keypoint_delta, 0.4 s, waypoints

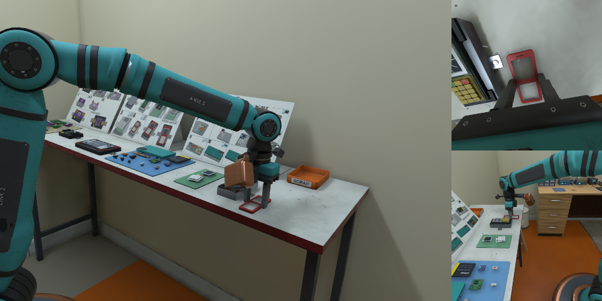R 108 378 819, 1 100 0, 81 -1 -59, 47. Base. Camera 392, 2 27 96, 100 -6 0

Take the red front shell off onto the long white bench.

R500500500487500508511499491 B500500500
